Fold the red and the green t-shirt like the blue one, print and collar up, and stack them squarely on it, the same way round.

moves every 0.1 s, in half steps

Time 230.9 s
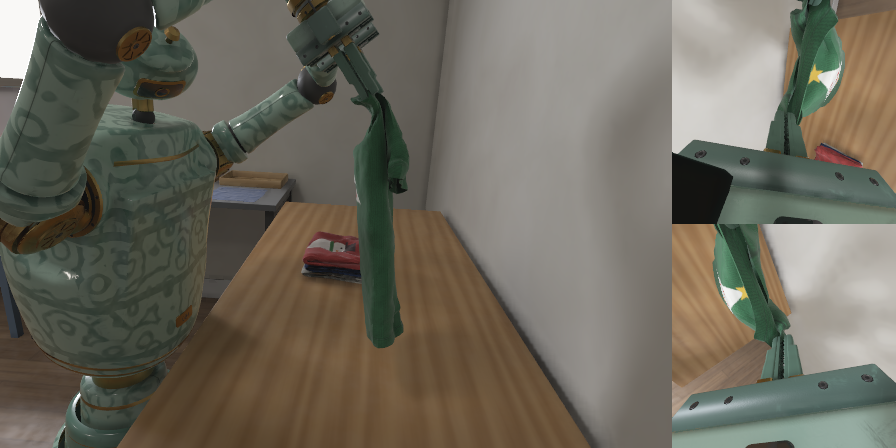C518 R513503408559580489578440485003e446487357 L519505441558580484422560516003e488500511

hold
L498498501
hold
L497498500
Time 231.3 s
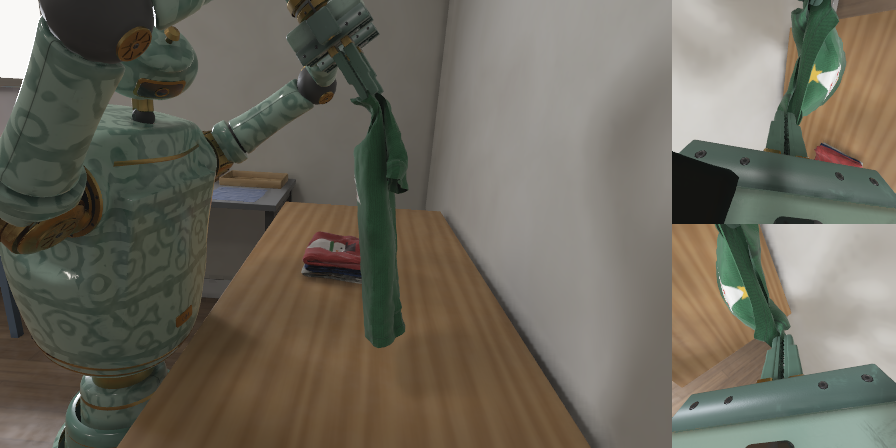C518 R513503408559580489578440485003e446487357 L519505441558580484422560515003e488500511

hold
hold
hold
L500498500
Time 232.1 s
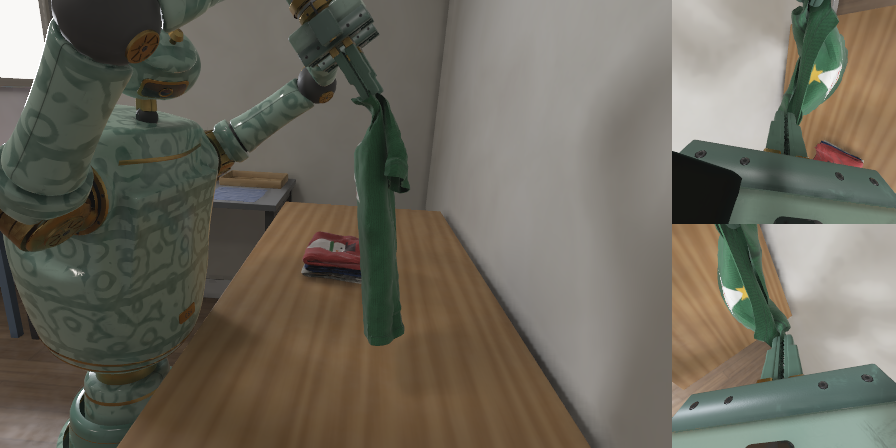C518 R513503413559580489578440485003e447487360 L520505446558580484422560515003e488500515

B497531507
B497537508
B497542508
B496547510
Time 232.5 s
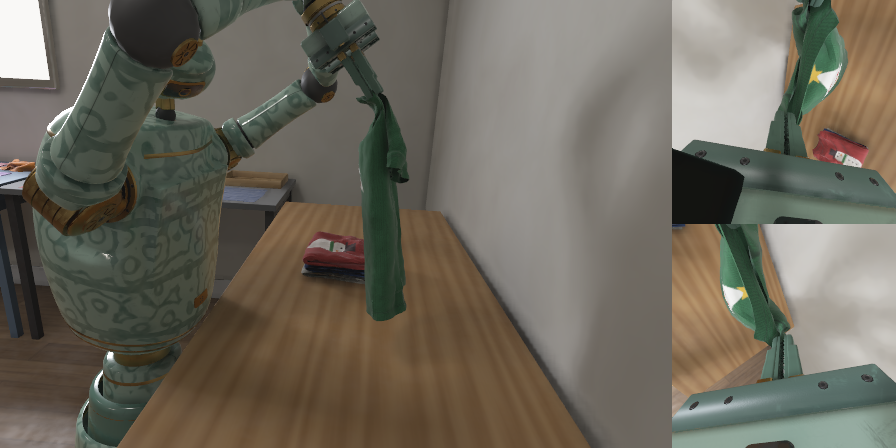C518 R516504433559580491579440487003e450487377 L522505466559580486421560513003e488500533

B495552511
B495555511
B495557512
B494558512
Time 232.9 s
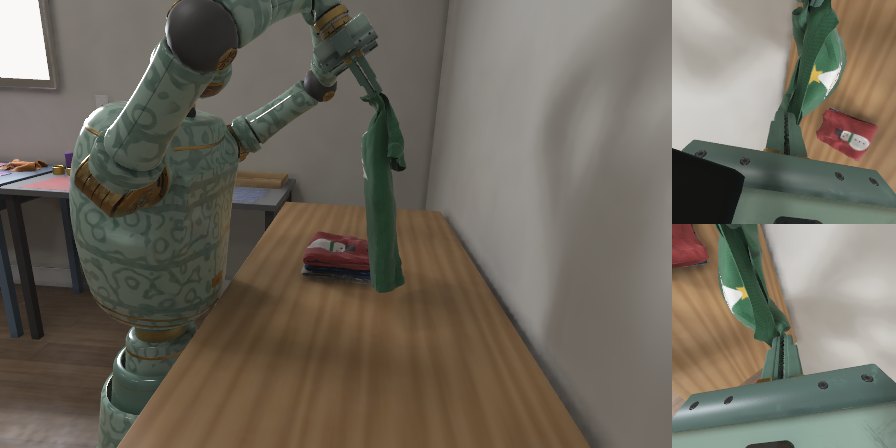C518 R519504462560580493579440490003e455487403 L523505495559580488421560510003e487500560

B494558512
B495557512
B495554512
B495551511
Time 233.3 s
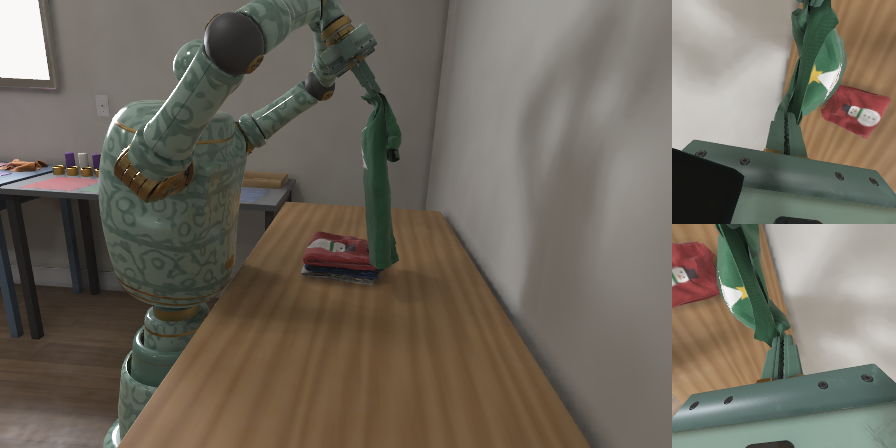C518 R521504492560580495580440493003e459487431 L524505525560580490421560507003e485500588

B496548510
B497544509
B497537508
B497531506
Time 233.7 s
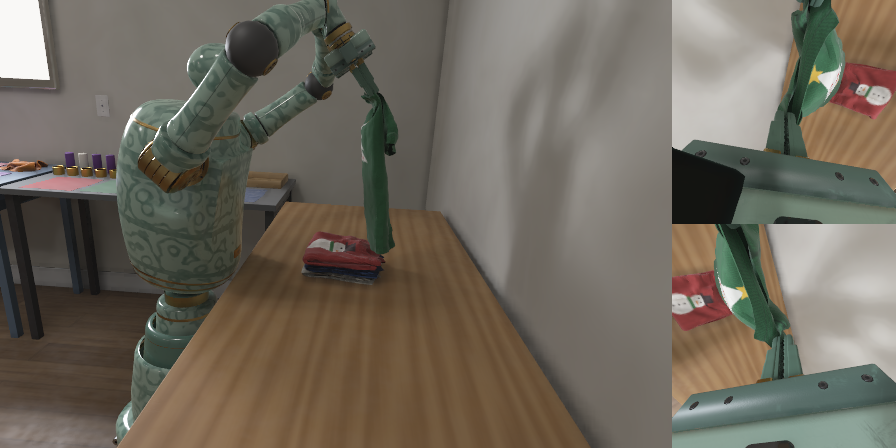C518 R522504513560580496580440495003e461487452 L524505547560580491420560505003e483500610

B498524505
B499517504
B499509502
hold
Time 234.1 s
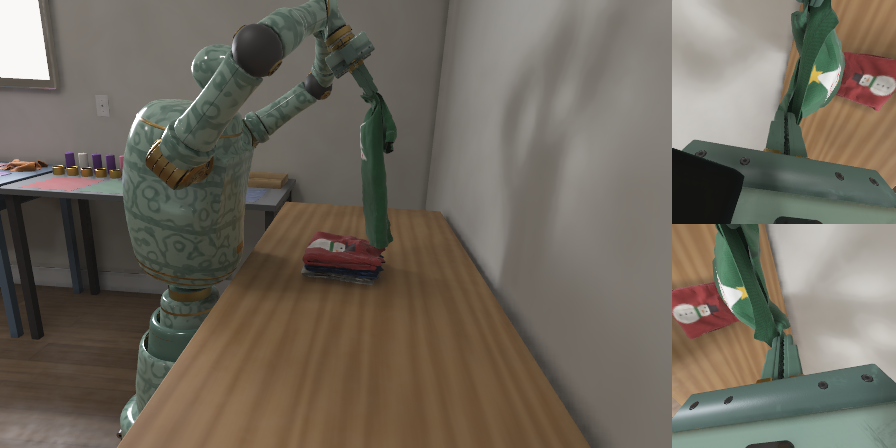C518 R522504521560580497580440496003e462487460 L524505554560580492420560504003e482500619

hold
hold
hold
hold
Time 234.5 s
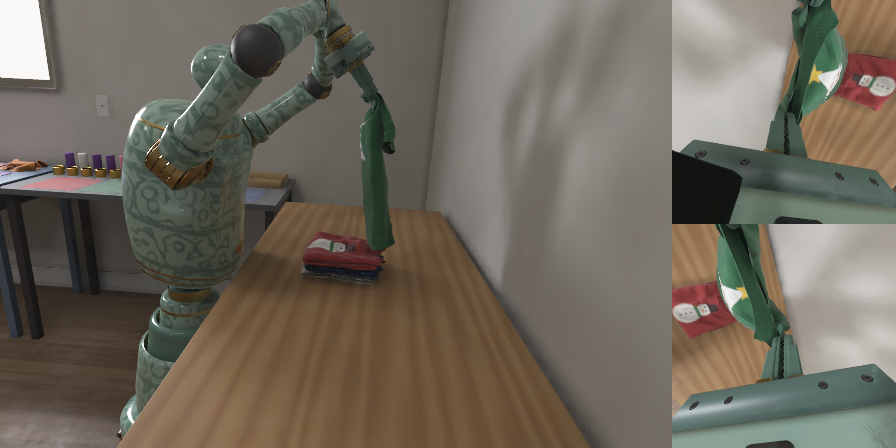C518 R522504520560580497580440496003e462487460 L523505554560580492420560505003e482500619

hold
hold
hold
hold
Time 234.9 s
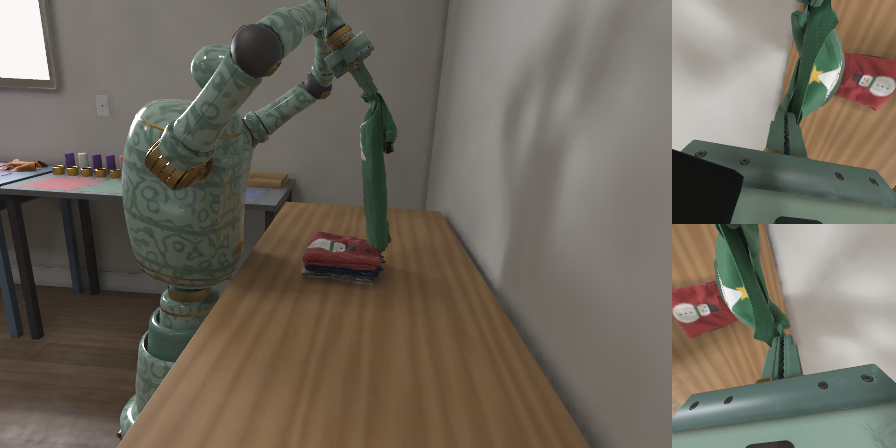C518 R522503520560580497580440495003e462487460 L523505553560580492420560505003e482500619

hold
hold
hold
hold
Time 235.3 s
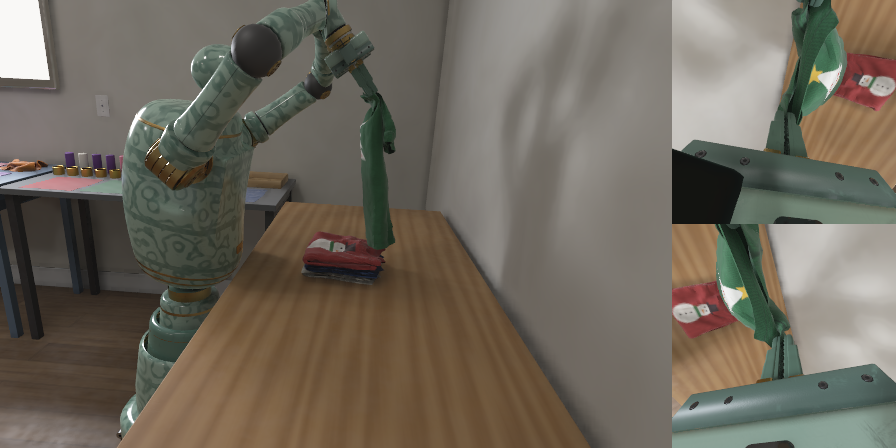C518 R522503520560580497580440495003e462487460 L523505553560580492420560505003e482500619

hold
hold
hold
R497500497500504500500 L500500497500504500500
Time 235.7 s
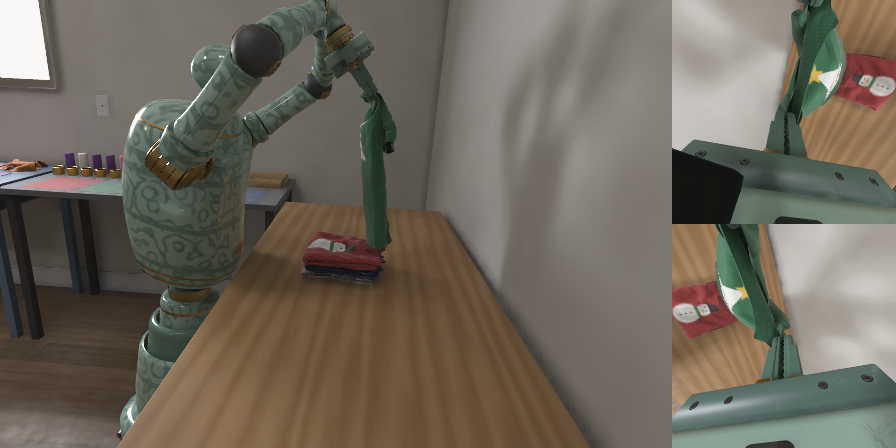C518 R522504520560580497580440495003e462487460 L523505553560580492420560505003e482500619

R495502494498508501500 L503502495500508503500
R494504492500508503500 L505504493500508503500
R495506494501508504500 L505506493500506503500
R495510494501506504500 L503508495501506504500
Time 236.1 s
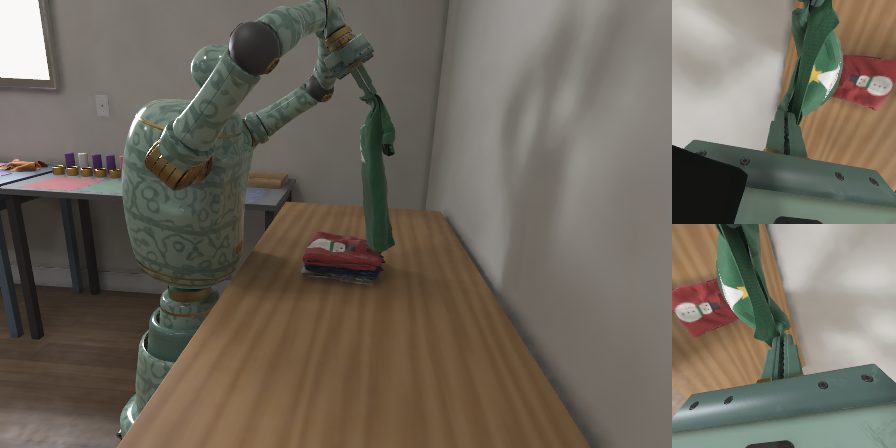C518 R521505518558581493581442490003e461486461 L525506552557581488419558509003e484502618

R495512497499506506500 L502510496501506504500
R497512497501504507500 L502512496501504504500
R497512497502502506500 L500514497501502507500
R497518497502502506500 L499518498501502507500
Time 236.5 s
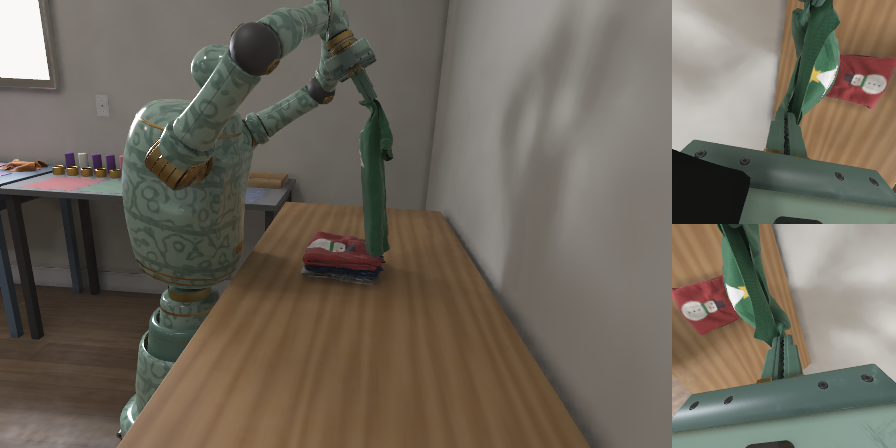C518 R520508518554584493583446488003e461486461 L525509551553584487417554512003e485503617

R496522498501502507500 L497522497501500507500
R497524500500500510500 L496524498502500509500
R494526499500500510500 L494524499502500509500
R492524499502500509500 L490522500502500509500
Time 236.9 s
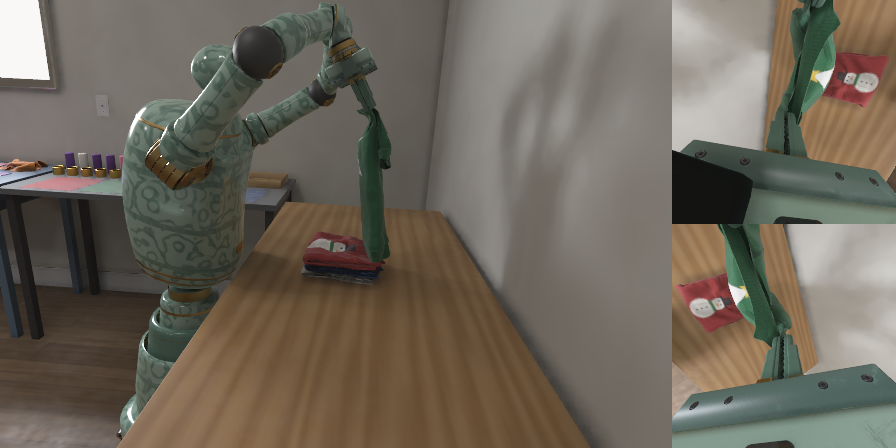C518 R520514517548587493587451488003e463488460 L524515551548587488414549512003e486505618

R487520500502500509500 L486520501500500510500
R480518501502498509500 L478518502502498509500
R476516502501498507500 L474518503502498509500
R473516502501498507500 L473516502501498507500
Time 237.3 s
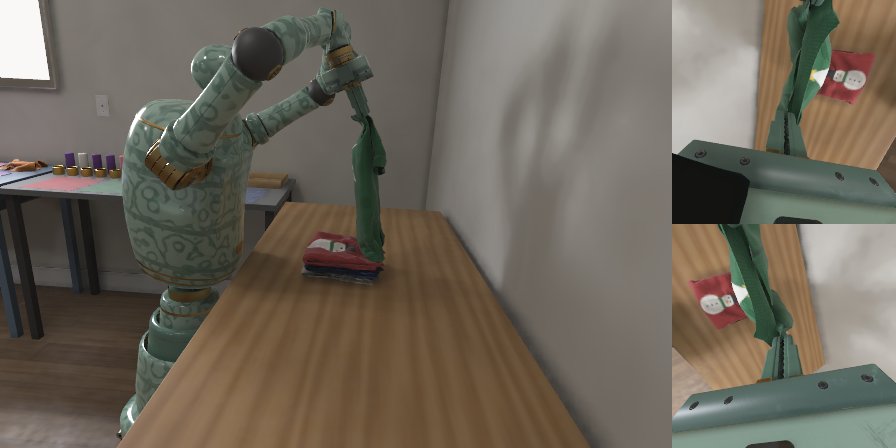C518 R516518518543590494589456488003e463489458 L520519551542590489411543511003e485505619

R473516502502498509500 L473516502501498507500
R476516502502498509500 L474516503501500507500
R477516501501500507500 L474518503502500509500
R476518502501500507500 L474518503502498509500e501504504
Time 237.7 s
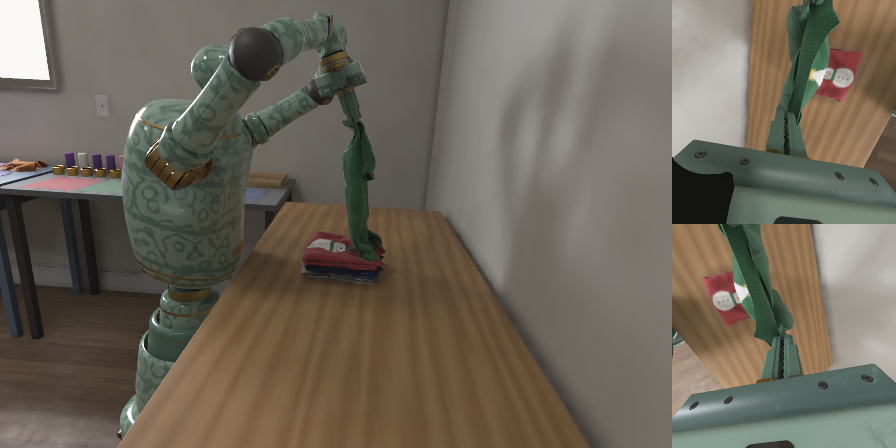C518 R511522518538592495592462489003e462489456 L515523552537592490408538511003e485504621

R476518502501498507500 L474518500501498507500
R476518502501498507500 L476518502501500507500
R476516502501500507500 L474518503501500507500
R474516503501500507500 L474518503501498507500
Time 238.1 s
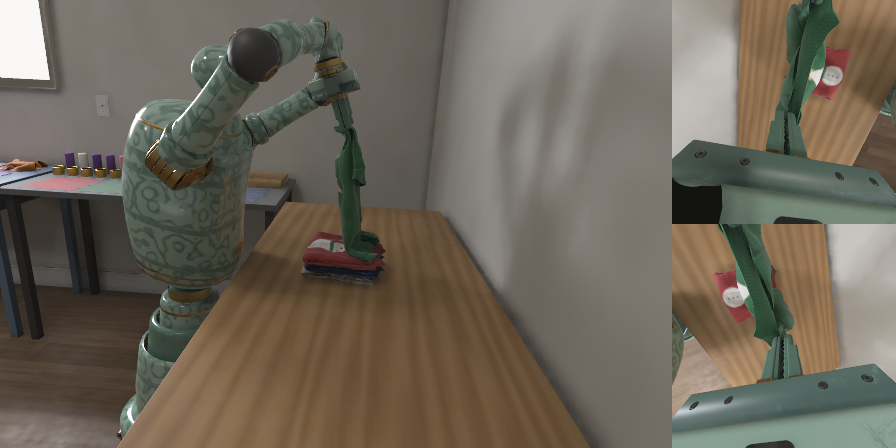C518 R505526518533594496594466489003e462489455 L509527552533594491406534510003e485505623

R474516503501498507500 L474516503501498507500
R484510500 L483510501501500504500
hold
hold
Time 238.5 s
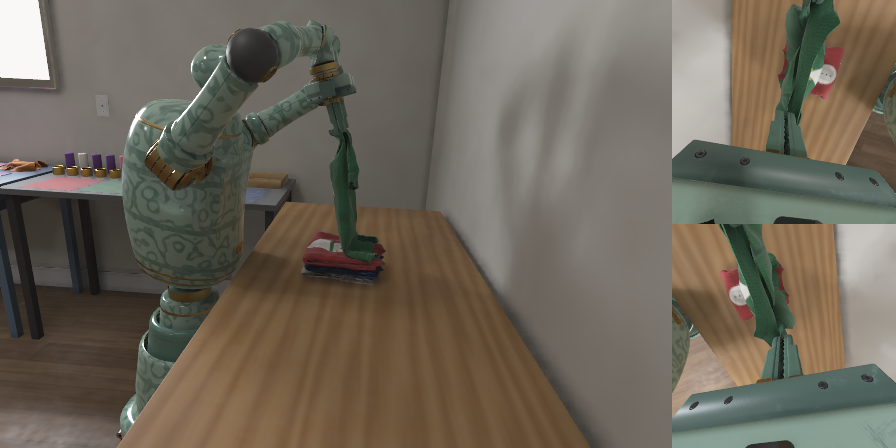C518 R503528518531595497594469490003e462490454 L507529552530595491405531510003e484505624

hold
hold
hold
hold
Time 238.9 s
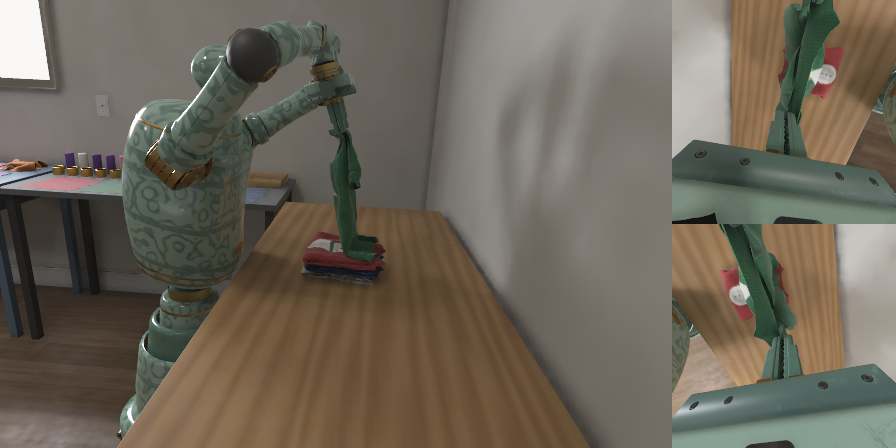C518 R503528518531595497594469490003e462490454 L507529552530595491405531510003e484505624

hold
hold
hold
hold
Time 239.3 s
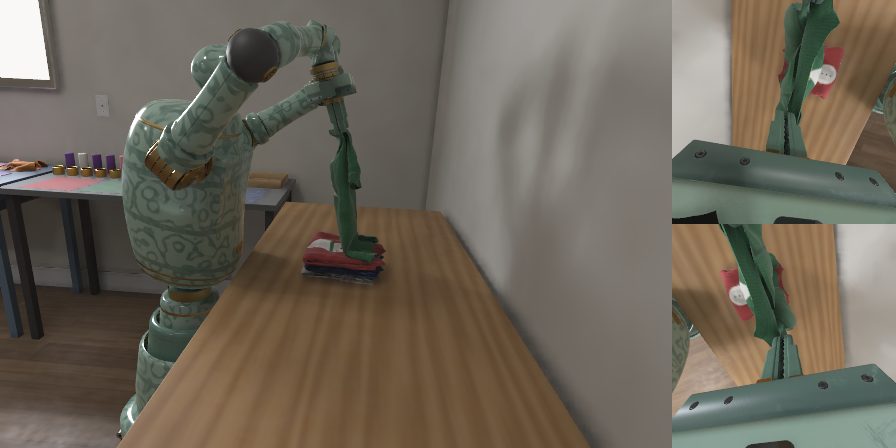C518 R503528518531595497594469490003e462490454 L507529552530595491405531510003e484505624

hold
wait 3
R490512500501500504500 L490512500501500504500
R482524500501500507500 L482524500501500507500
R479528499501500507500 L479530499501500507500
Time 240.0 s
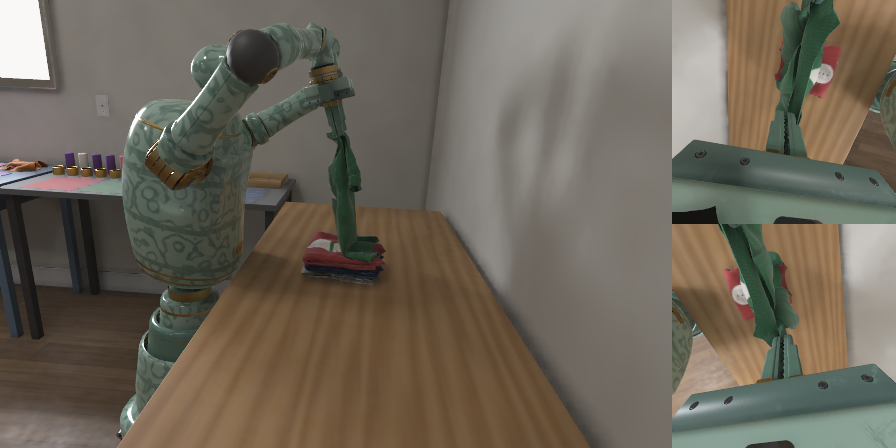C518 R501531518529596497595471490003e462490453 L505532552528596491405529510003e485506624

R477528501501500507500 L479528499501500507500
R476528499500500510500 L477528501502498509500
R476528499500500510500 L476530502502498509500
R476530499502500509500 L477530501502500509500
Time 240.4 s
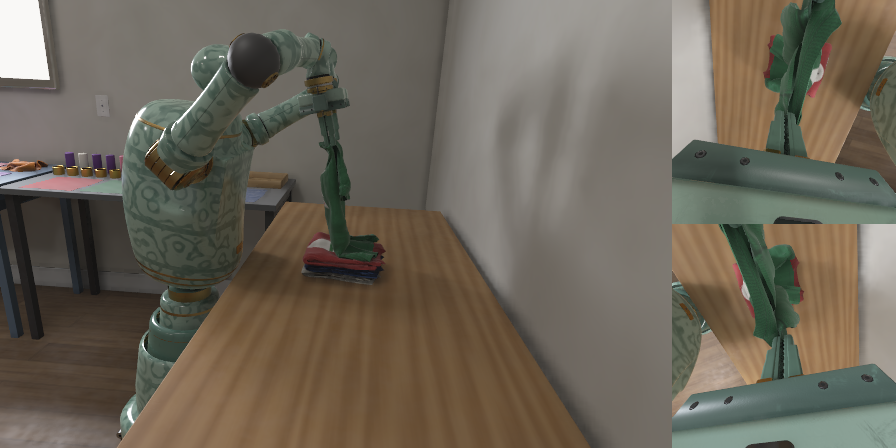C518 R496537518523597498597477490003e463492451 L500538552523597493403523509003e485508625

R477530501502500509500 L476530499500500510500
R474530500500500510500 L474532500500500510500
R474530500500498510500 L474532500500500510500e510520502
R474532500500498510500 L474532500502500509500e511522501
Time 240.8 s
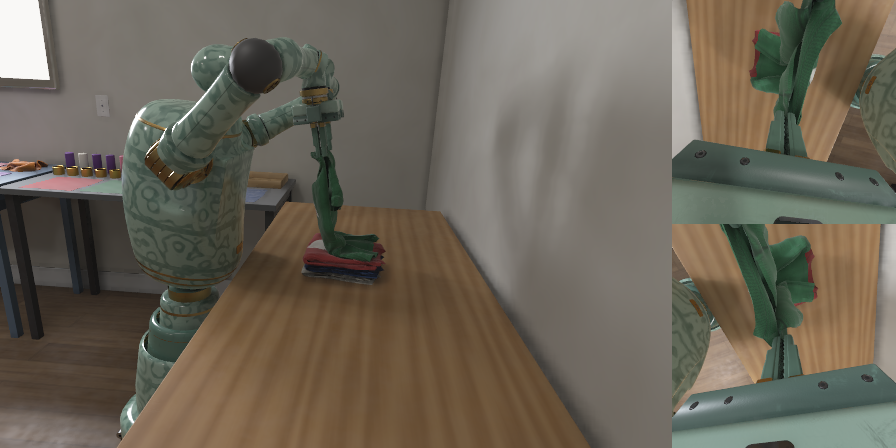C518 R491544518516599498598484490003e464495449 L495545552516599493402516509003e487511626

R474532500500500510500 L474532500502500509500
R474532500500500510500 L473532502500500510500
R473532502502500512500 L473532502502498512500
R472532500502500512500 L473532502502498512500
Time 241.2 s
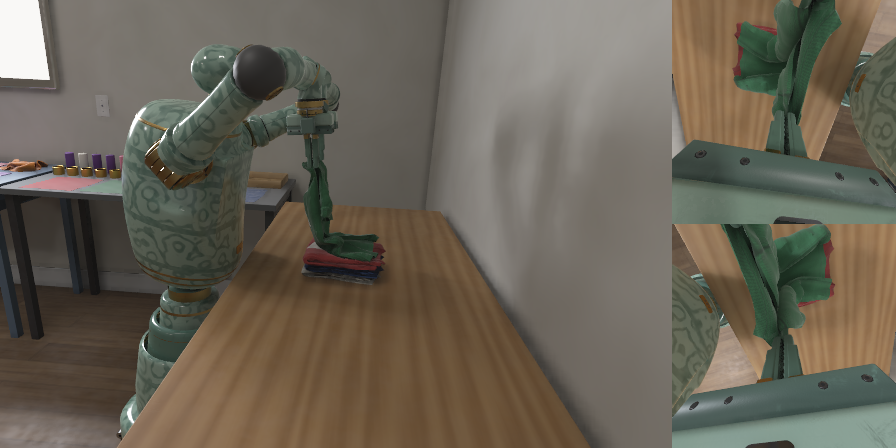C518 R486551518509600499599491491003e466497448 L489553552509599494401509509003e489515626

R472532500502500512500 L472532500502500512500
R470532501500500510500 L470534501502500512500
R473530502500500510500 L472532500500500510500
R483520501 L483518501499500506500
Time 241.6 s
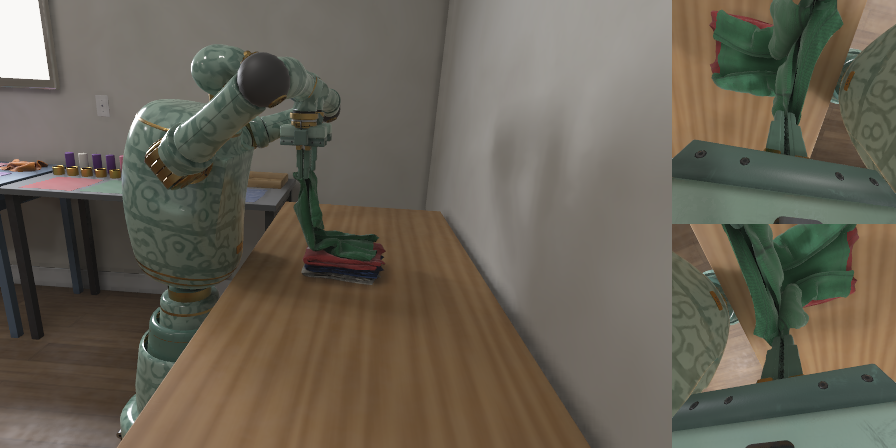C518 R480558518501600500600499491003e468500447 L483560552501600495400501509003e490519626

L493506501500500503500
hold
hold
hold
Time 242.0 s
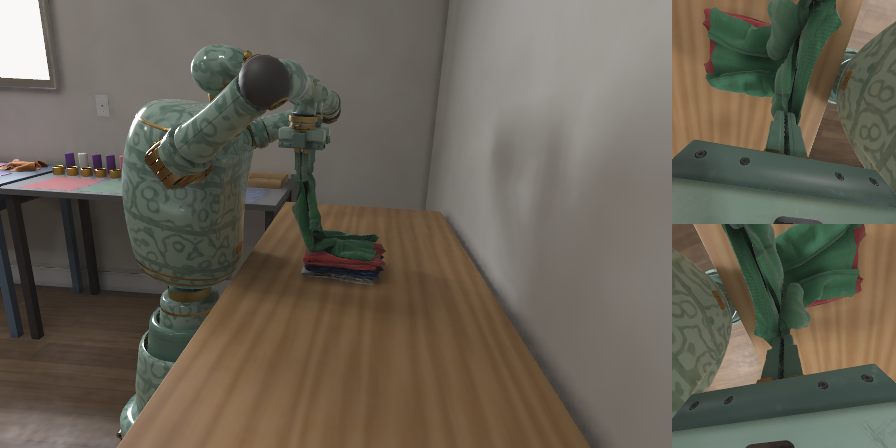C518 R479559519500600500600500491003e468501447 L482561552500600495400500509003e490519626

hold
hold
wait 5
R511504504501500504500 L513504503500500503500
R525510505501500507500 L526508507501500507500
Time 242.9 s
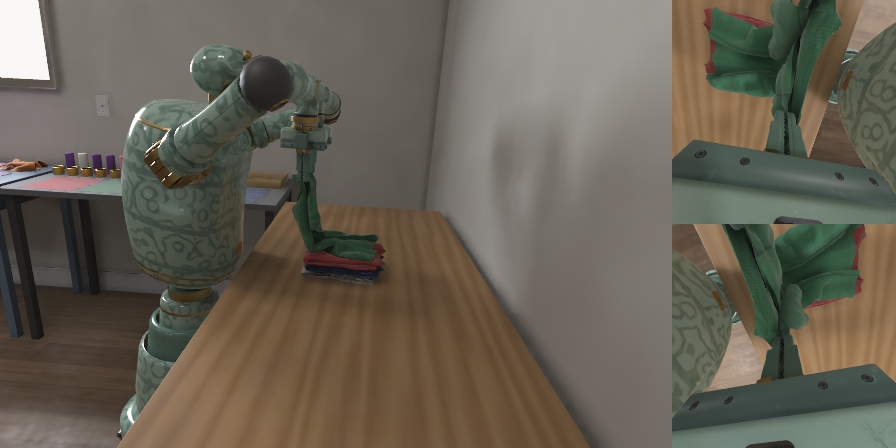C518 R481560519499600500600501491003e469501448 L484562553498600495400499509003e491520626

R532514507501498507500 L533512509501500507500
R533512509501500507500 L532514507501500507500
R532512507501500507500 L531512506501500507500
R532514505501500507500 L531514506501500507500
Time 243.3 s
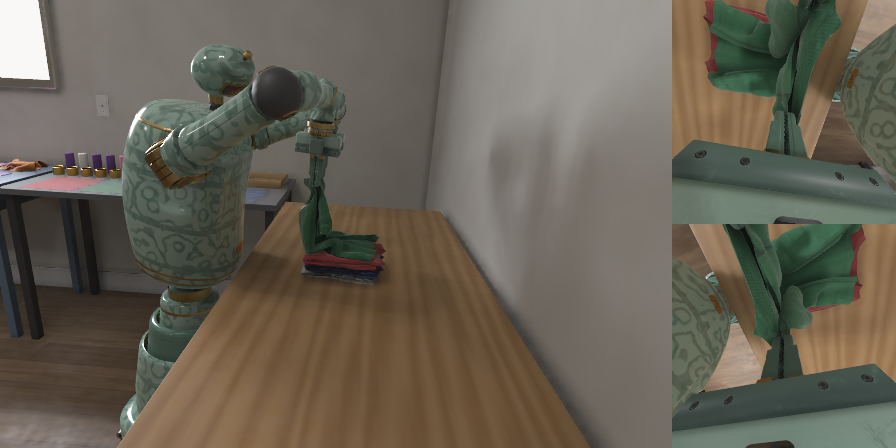C518 R488563521492600500599508491003e473505450 L491565554492600495401493509003e492524628

R532516505501500507500 L534516506501500507500e507528499
R534518506502500509500 L535516505500500510500
R535518505502500509500 L534516503500500510500
R537520504500500510500 L537518504502500509500
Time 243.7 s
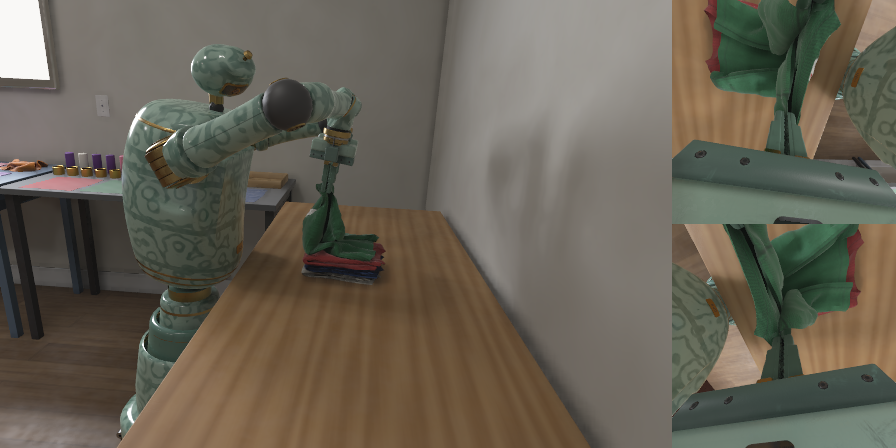C518 R496567522485599501599515491003e478510453 L499569555485599496402485509003e493530627

R537522504500500510500 L537520504502500509500
R537522504502500509500 L538520502500500510500
R538522502502500509500 L538522502500500510500
R535522502500500510500 L535522502500500510500
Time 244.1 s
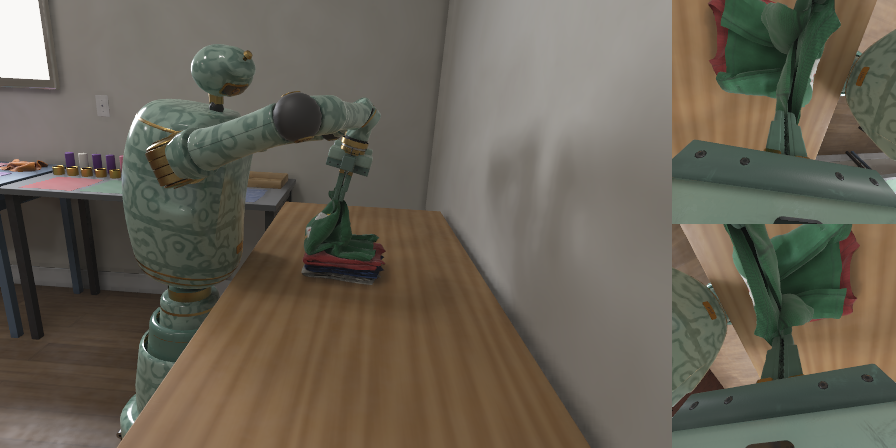C518 R505572522477597502597523492003e482516457 L508574556477597497403477509003e494534625

R521514501 L521514501
hold
R497498500
hold
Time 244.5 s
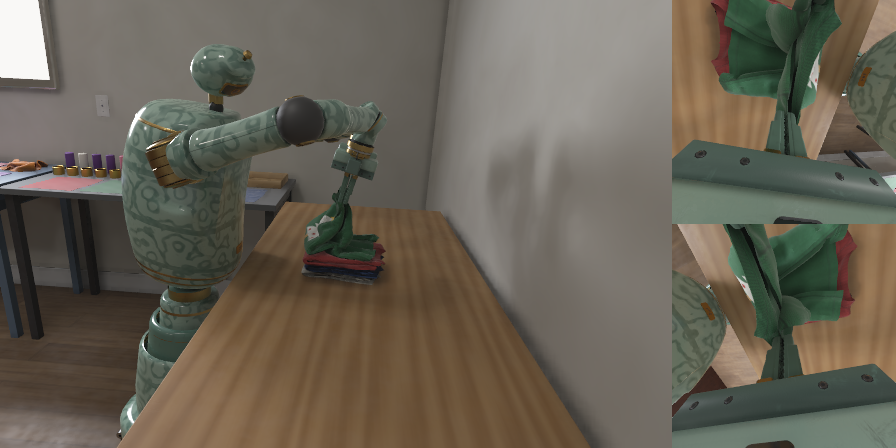C518 R506573522476597502597524491003e483518459 L509575556476597497403476509003e495535624

L500498500
hold
hold
hold
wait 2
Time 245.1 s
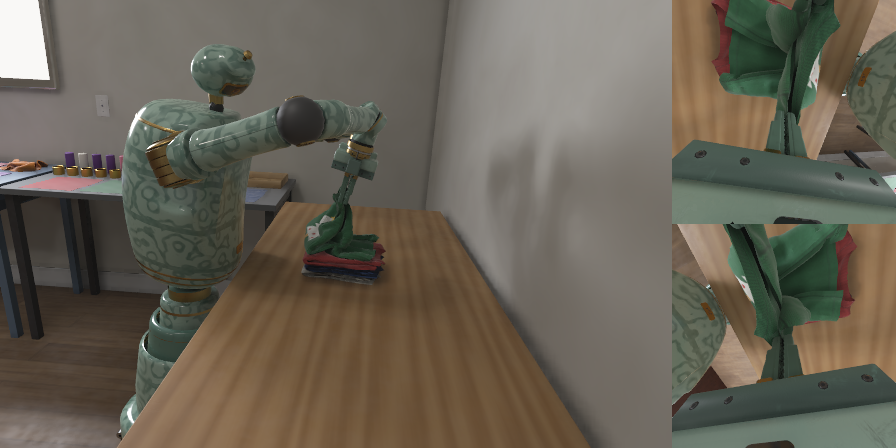C518 R506573523476597502597524491003e483518459 L510575556476597497403476509003e495535624

R516514497501500504500 L516514497499500506500
R532528495500502510500 L532528495500500510500
R538536492500502513500 L539536491502500512500
R533536493502500512500 L538534492502500512500
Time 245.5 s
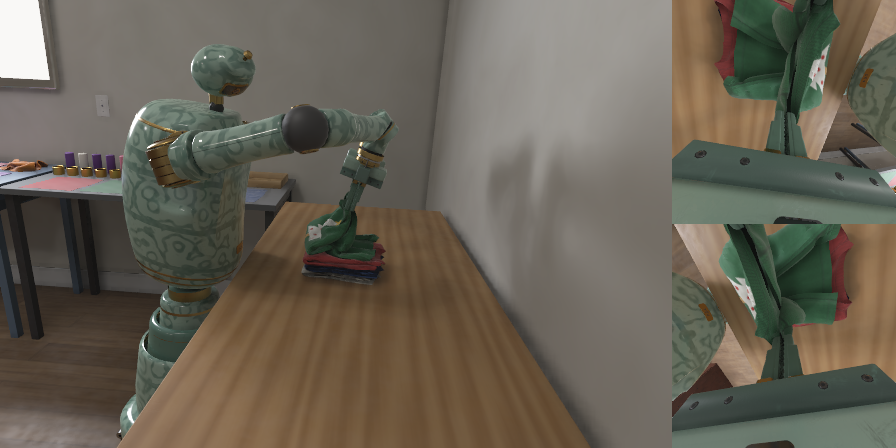C518 R512579522470595503595530491003e486522462 L515580555469595497405470509003e496538619

R531532493502500509500 L531530493500502510500
R528532493501500507500 L528532493501502507500
R526532494501500507500 L528532493501500507500
R522532495501500507500 L523532494501500507500
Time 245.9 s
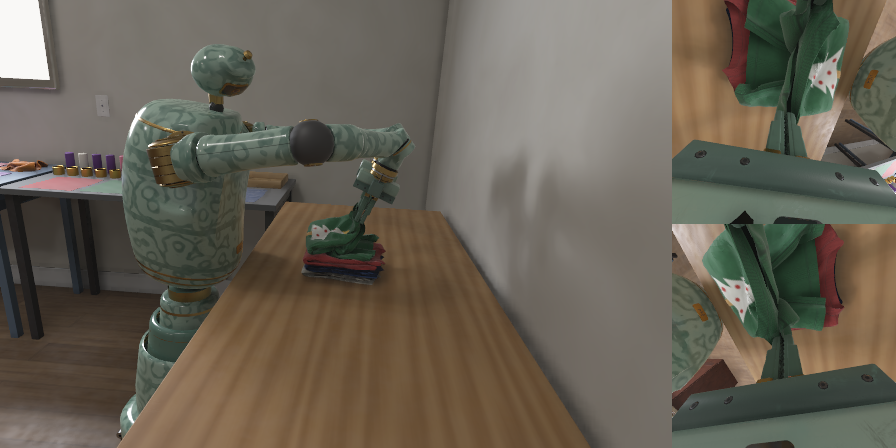C518 R519586520463593504592537491003e489529467 L522587554462593498408463509003e498543612

R519532495501502507500 L521530493501500507500
R516530494501500507500 L518530493501500507500
R515530493501500507500e506534516 L516530492501500504500
R515530493499500506500e506538516 L515530493501500504500
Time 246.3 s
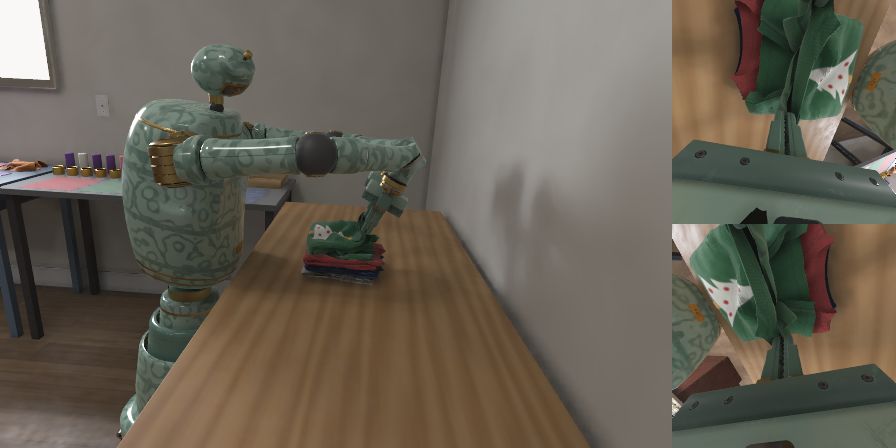C518 R523593519458590504590543491003e490536471 L526594552457590499410458509003e498547604

R514530491501500504500 L512530493499500506500
R512530493501500504500 L512530493499500506500
R508528494501500504500 L509528492501500504500
R505526493500500503500e500532510 L506526492
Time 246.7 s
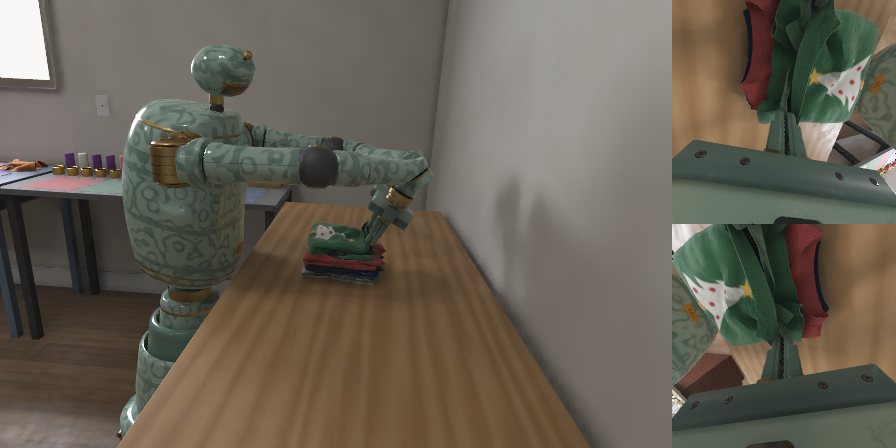C518 R526600517454589505588546491003e491543474 L529601551453588499412453509003e498550597

R502516496e501526504 L503516495
R499506498498500501500 L500504497500500500500
hold
L498498501
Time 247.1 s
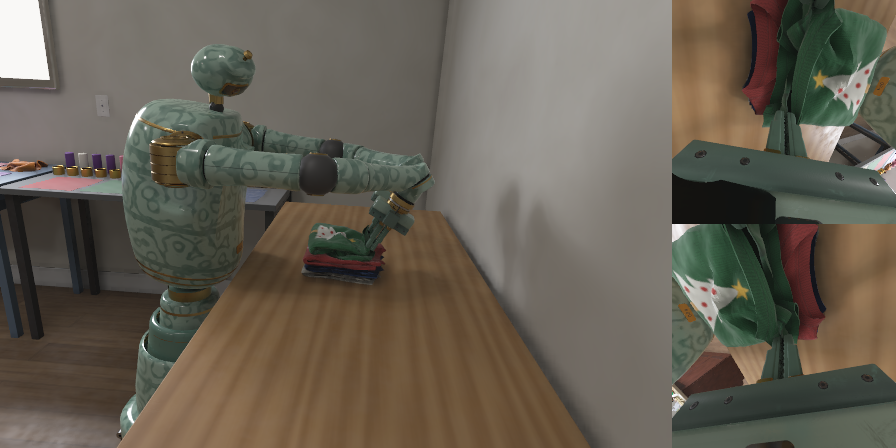C518 R526602517453588504588547491003e491546475 L529603550453588499412453509003e498552595

hold
hold
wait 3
R502500499502500499500 L502500499
R506502498500500497500 L506502498499500498500
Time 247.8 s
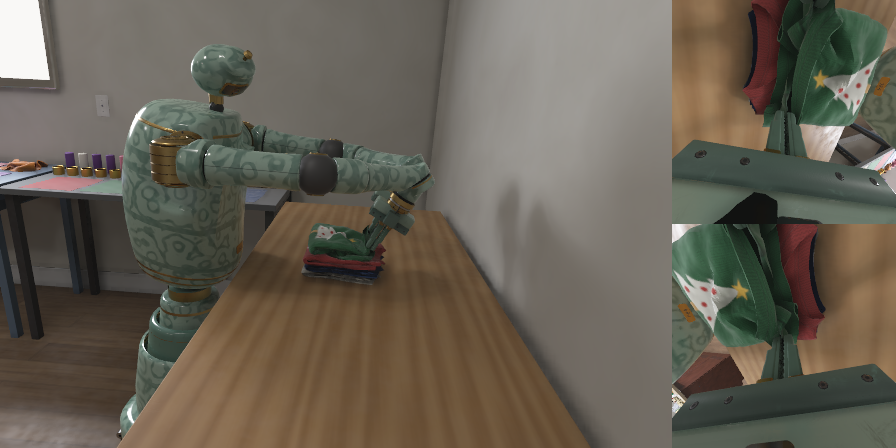C518 R526602516454589505588546492003e491546475 L530604550453588499412453509003e498552594

R507504496 L507502496500500497500
R507504496499500496500 L507502496499500496500
R507504496 L507500496499500496500
R506502495500500497500 L507500496
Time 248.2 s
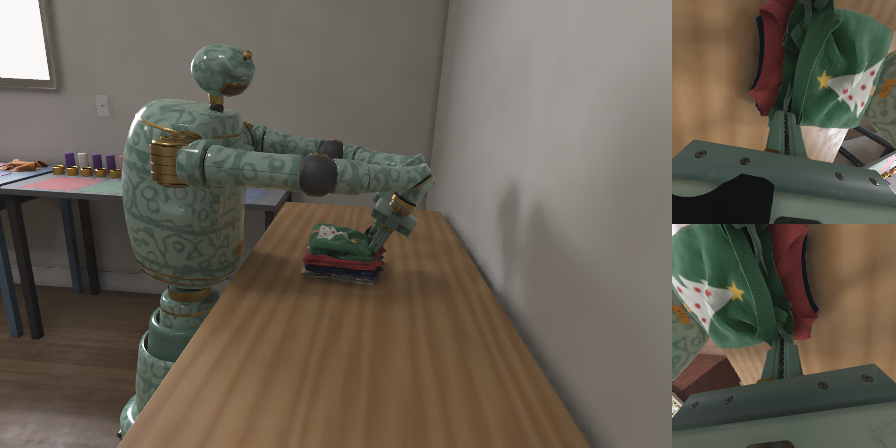C518 R528603516456590505589544491003e491547476 L532604549455590499411456509003e497552593

L505500496
R502500499499500498500
hold
hold
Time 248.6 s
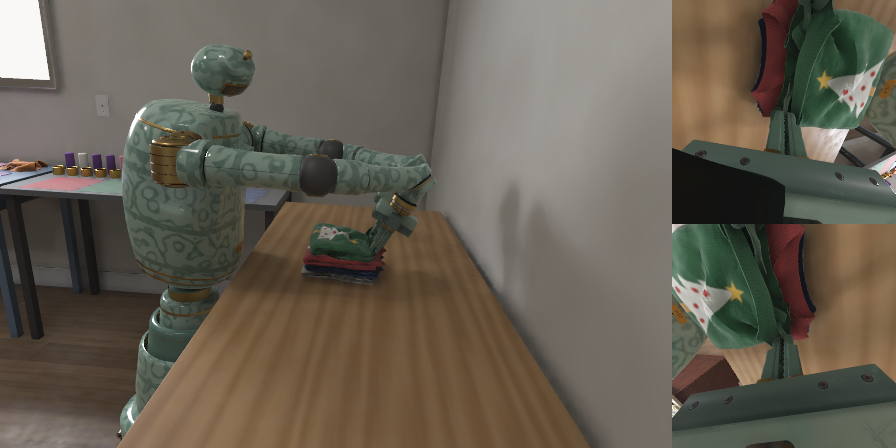C518 R529603516457590504590544491003e491547476 L532604549456590499411456509003e497552591

hold
hold
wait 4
R499498498500500500519 L498500501500500497519
R500498500500500497500 L500500500499500496500
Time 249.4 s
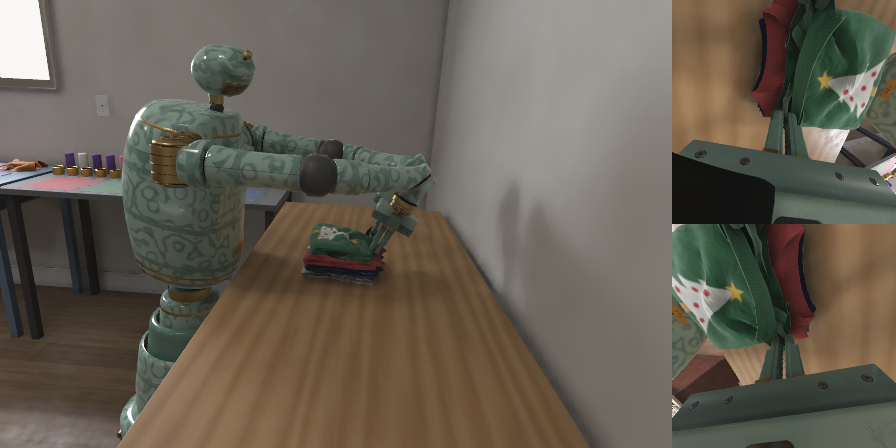C518 R529603515457590504590543491019e491547476 L532604549457590499410457509019e497552592

R503498500501500494500 L503498500499500496500
R503500500499500493500 L503498500501500494500
R504500499499500493500 L506498498499500493500
R510500500498500491500 L509500498498500491500
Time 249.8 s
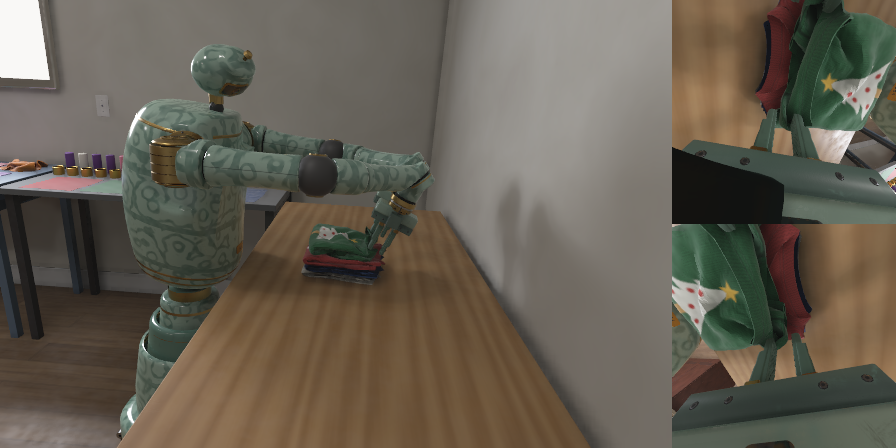C518 R530603515462592504592539491022e491546474 L534604549461592499408461509022e498552594

R514500499498500488500 L514502499498500488500
R517502499500500487500 L518502500499500486500
R522502498499500486500 L520502499499498486500
R522504498499500486500 L522504498499500486500
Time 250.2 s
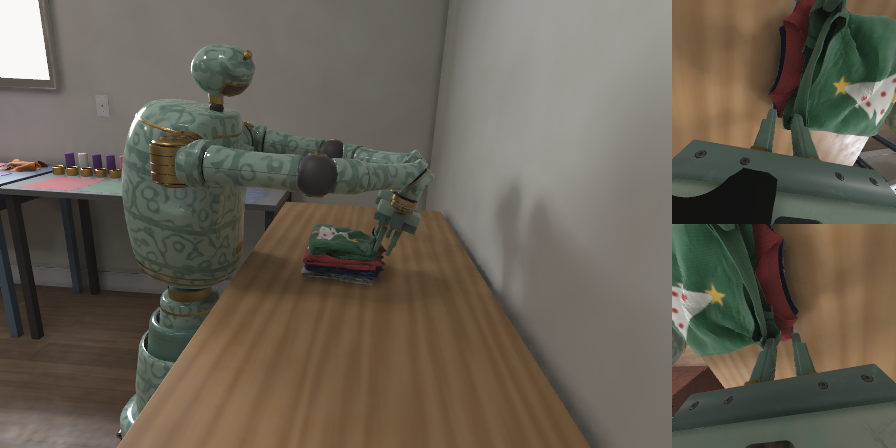C518 R535604515471596503595529490022e491546473 L538605549470595498405471509022e498552596

R523502499499500483500 L523504497497500484500
R524502498499500483500 L523502497499500483500
R522500498497500484500 L520502499499500483500
R517500499499500486500 L520500499499500486500
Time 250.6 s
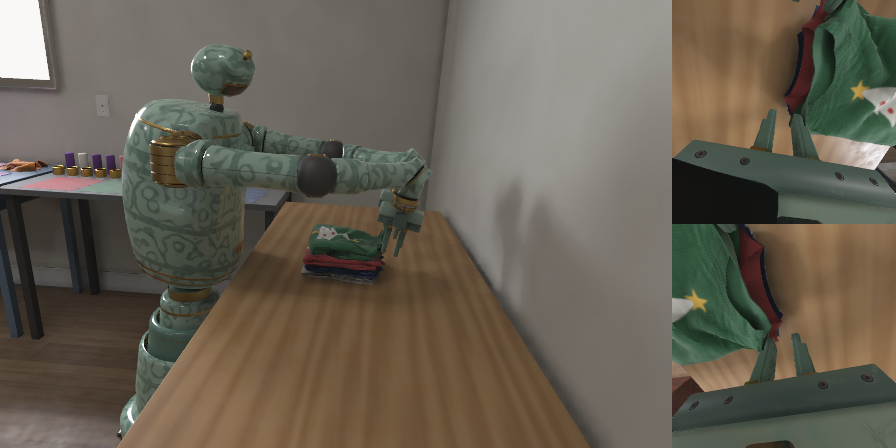C518 R540605515482598501598518490022e491546472 L543606548482598497402482510022e498553597

R516494500500500487500 L517492499497500487500
R514486499498500488500 L514484499498500488500
R513478500498500488500 L511478501498500488500
R510474500498500488500 L510474500498500488500
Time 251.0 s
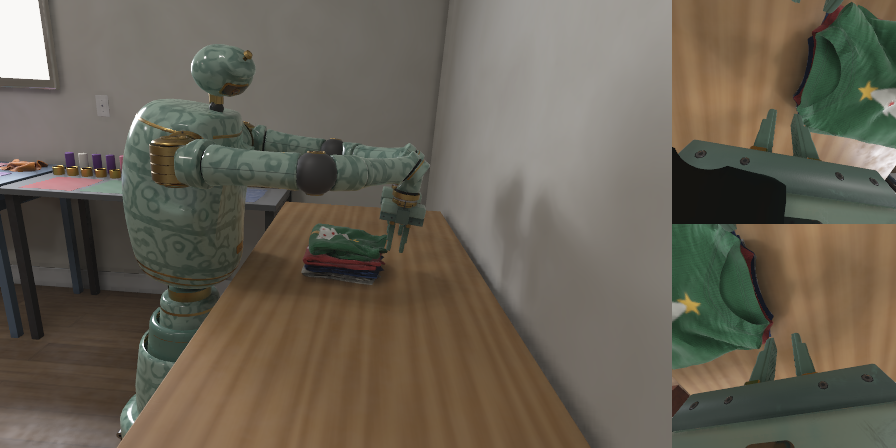C518 R543602515491600501599509490022e491544470 L546603548491599495401491510022e498552599

R506482498 L504480499
R502492499 L500492500
hold
hold
hold
